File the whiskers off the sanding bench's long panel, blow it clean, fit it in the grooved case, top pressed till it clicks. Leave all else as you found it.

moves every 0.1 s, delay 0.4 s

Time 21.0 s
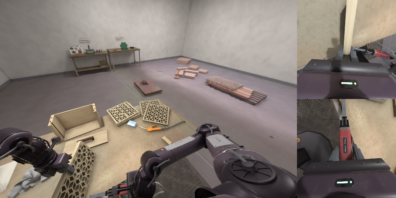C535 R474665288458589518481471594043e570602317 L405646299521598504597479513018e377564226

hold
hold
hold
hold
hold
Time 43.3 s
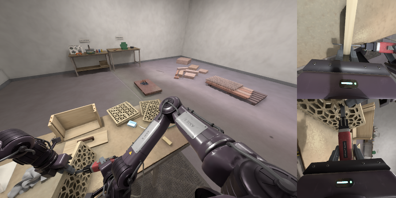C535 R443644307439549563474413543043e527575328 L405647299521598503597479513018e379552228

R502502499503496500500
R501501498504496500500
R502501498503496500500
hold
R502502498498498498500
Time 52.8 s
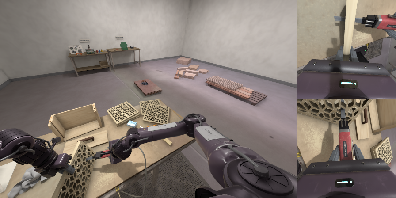C535 R442655328444572540475438575043e556593325 L405647299521598504597479513018e379552228

R501497501508501502500e484486504
R501498500502503501500 Le502494503
R501498500501503501500e498496501
R500498500502503502500e494494501
R500498500503502502500e490489502
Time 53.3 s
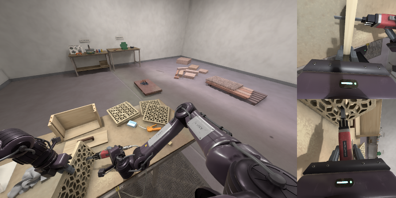C535 R442655328438551559474415546043e545581329 L405647299521598503597478513018e379552228

R500498501504501502500
R500498501504501502500e489489501
R500498500503502502500
Re494493501
R502503492499502502500
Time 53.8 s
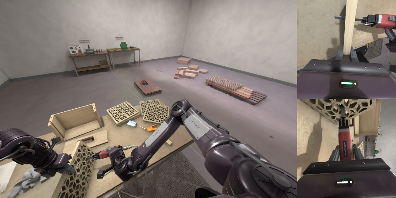C535 R442654328439549562474414543043e539577330 L405646299521598503597479514018e379551228

R505509481495501501500e499503500
R506510479494500501500e503503500
R504505489497498501500e506499501
R503503496500497501500e502494502
R502502498503496501500
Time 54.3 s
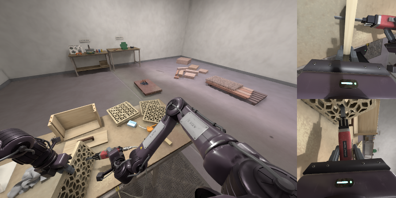C535 R443656325440549563476414544043e534576329 L405647298521598503597479513018e379551228

R501501498504496500500
R501500498503497500500
R502501498502497500500
hold
R509498503495500499500e534504508
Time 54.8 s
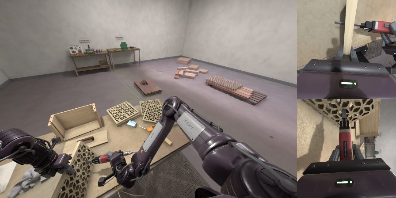C535 R443657323436547561477413543042e529572329 L405647299521598503597479513018e379551228

R520493510486502497500e573509512
R535489515482504497500
R549487513483504497500
R540485516487503498500
R511480529491503499500
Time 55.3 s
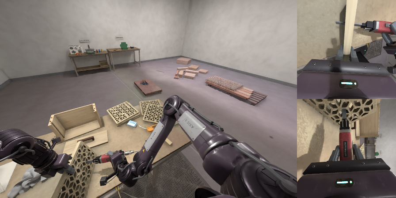C535 R447656324436553556475417550042e541574331 L405647299522598503597478513018e380551228

R492481531494503499500
R493489518
hold
hold
hold
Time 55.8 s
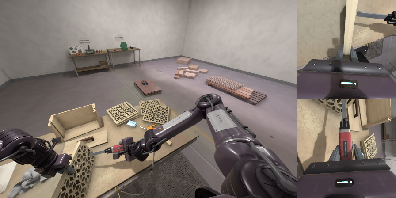C535 R458648336442567545476432570042e566570329 L405647299521598503597479513018e379551228

R499498499500498500500
R495498498500497500500
R487500497
R479503495502499500500
R467505494508498501500
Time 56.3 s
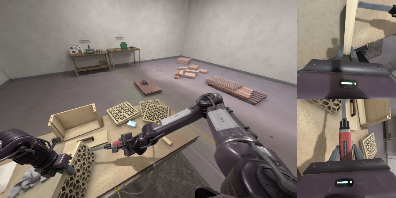C535 R457647337442568545476433570042e567569329 L405647299521598503597479513018e379551228

R461506495515497502500
R471501501519497502500
R485495507519497502500
R496494507512499501500
hold
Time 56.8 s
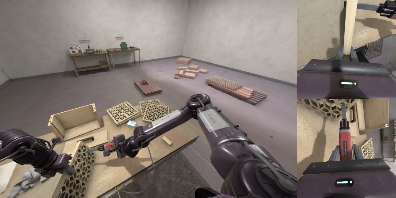C535 R443649336439562550474425561042e551572331 L405647299521598503597479513018e379551228

R502498502501503501500
R501498501501503501500
R501498501503502501500
R501498500505501502500
R501498500505501502500
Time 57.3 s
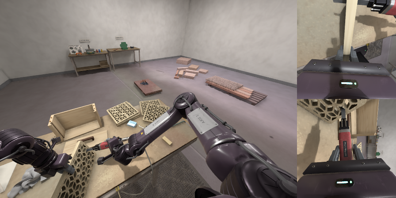C535 R439648338438553559472416546042e543571331 L405647299521598504597479513018e379551228

R501498500504501502500
R501498500503501502500
R501499498501502501500
R504505488497502501500
R507511479495501501500
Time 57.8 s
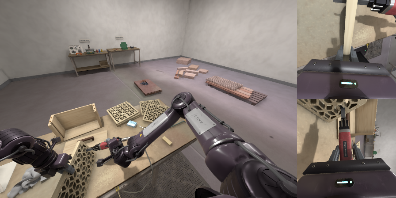C535 R439648338439549562473413541042e540569331 L405647299521598503597479514018e379551228

R506509482496499501500
R503504493499498501500
R501502497501496501500
R502501498503496501500
R501501498503496500500
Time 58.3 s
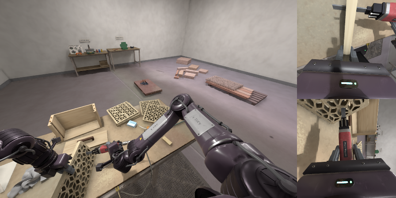C535 R441651332439551561475415546042e539572331 L405647298521598503597479513018e379551228

R501501498503497500500
R502501498502497500500
R502501498499498499500
R501502497488501497500 L501501500
R502503498478504496500
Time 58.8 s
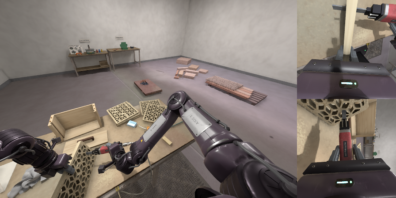C535 R440651332435546560476412541042e535568331 L405647299521598503597479513018e379551228

R505503501474505495500
R505502500473505495500e520512498
R504502499472505494500e506503499
R503502498472506494500e497498500
R503502497473506494500
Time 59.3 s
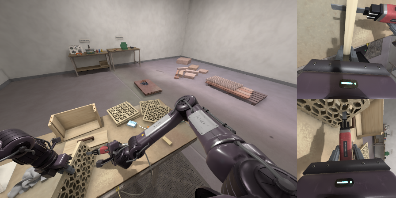C535 R440652332440564548475428565043e548576331 L405647298521598503597479513018e379551228

R502501497473505495500
R501500497473504495500
R501500497475504495500
R500499497485502497500
R500499498496500498500
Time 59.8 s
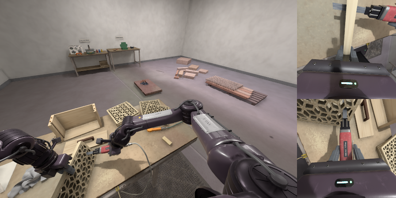C535 R441653332450586513481475595042e549578330 L405647298521598503597479513018e379551228

R501498498500499498500
hold
R500499498499498498500
R500499498497499498500
R500499498496499498500
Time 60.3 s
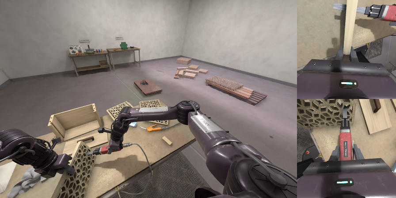C535 R441653331456590495486499599042e545578330 L405647298521598503597479513018e379551228

R501500498497499499500
R501499498499498499500
R500498501
R497492510503497501500
R494486520506497503500
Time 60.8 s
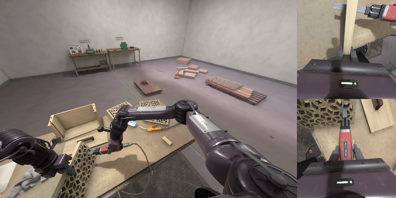C535 R441653331459591491487504599043e543578330 L405647298521598503597478513018e379551228

R496488517
R500495506501501502500
R501497502499502503500
R501498501497502503500
R501498501496503503500
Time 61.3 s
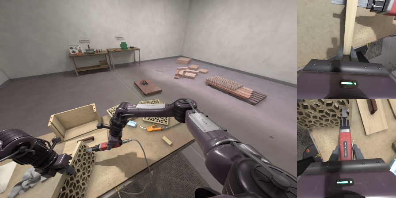C535 R440650336458590493483500598042e542576330 L405647299521598503597479513018e379551228

R501498501497502503500
hold
R502498500501501502500
R516499498510500502500
R532498496519497503500
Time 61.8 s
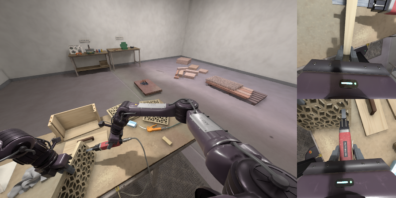C536 R440650337454588488484505599042e544577330 L405647299521598503597479513018e379551228

R546494499519496503500
R550489501514497501500
R533490491500500499500
R510492477486502498500
R499492467477504496500
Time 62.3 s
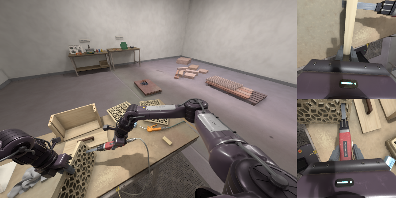C535 R452648336451587506482483597042e560576330 L405647298521598503597479513018e379551228

R499491462474506495500
R500491464476505496500
R501493470479504497500
R502496482487503498500
hold
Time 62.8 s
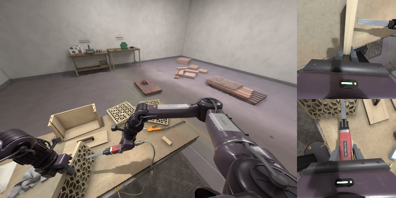C535 R460644324454588487487508599042e565575329 L405647299521598503597478513018e379551228

hold
R500499499
hold
R500498499
R498497498500501500500
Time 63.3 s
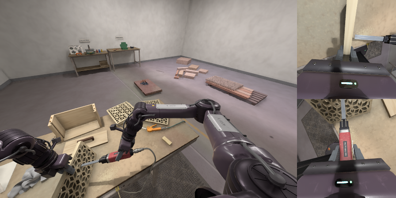C535 R460642316456585472491527596042e564576329 L405647299521598503597479513018e379551228

R491499497
R483502496e482496504
R473505496505499501500e471495505
R462507495513498502500
R467508498517496502500
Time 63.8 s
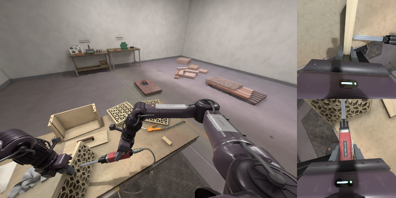C535 R458641315456585472492527596042e562577329 L405647299521598503597479513018e379551228

R482507507518496502500
R495505509514497501500
hold
R502499502502501500500
hold
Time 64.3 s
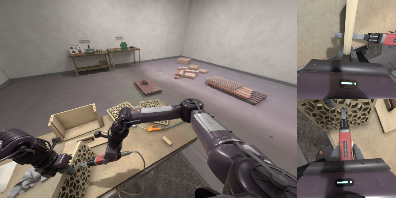C535 R443646315455589490487504599042e548576331 L405647299522598503597478513018e380551228

R501499501502501499500
R501499501504501500500
R502499501504501500500
R502498502504501500500
R501499502503501500500
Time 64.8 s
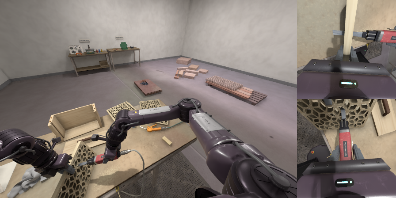C535 R442647316455589494484498599042e546576331 L405647299521598503597479513018e379551228

R501499501502501500500
R501494493499502500500
R502487481496503500500
R501487480495501500500
R501494490497500501500
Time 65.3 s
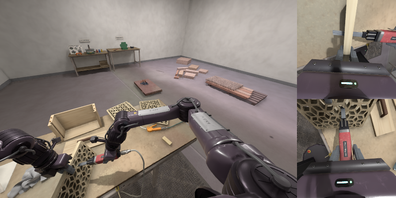C535 R442647316455590498483493598042e545575331 L405647299521598503597479513018e379551228

R501498495500498502500
R502499497502497502500
R502499498503497502500
R501499498503497501500
R501499498502497501500
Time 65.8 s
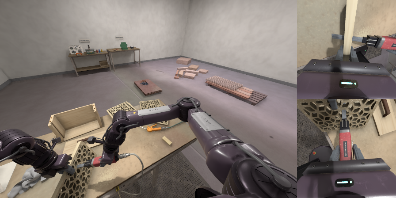C535 R442643311454589497488497599042e545575331 L405647298521598503597479513018e379551228

hold
R502500497492500500500
R503500497480503498500
R503500498473504496500
R502500498472504496500
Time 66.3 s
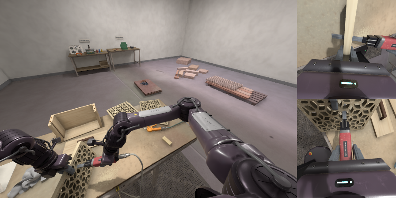C535 R442643311452588501486492599042e546575331 L405647298521598503597479513018e379551228

R501499497472504496500
R501499496472505496500
R501498497472505497500
R502498497472504497500
R501498497472504497500
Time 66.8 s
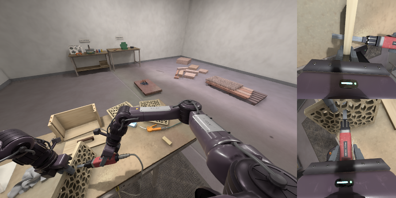C535 R442643310457583464497538592042e546579330 L405647298521598503597479513018e379551228

R501498497472505497500
R501498497479503498500
hold
hold
R502498497499498501500
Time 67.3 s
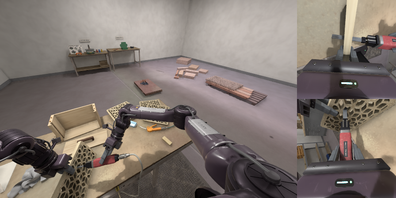C536 R442643309456558431510579560042e541586327 L405647298521598503597479513018e379551228

R502498498497498501500
R501498498496499500500
R501498498495499500500
R502498498495499501500
hold
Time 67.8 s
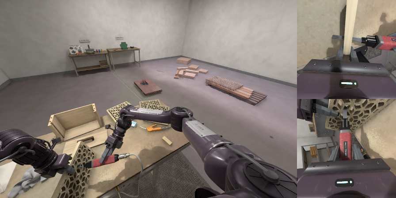C535 R442643309456553427512584553042e539586327 L405647298521598503597479513018e379551228

hold
R501502505501498502500
R501509518504498502500
R501510520505499501500
R502505510502501500500
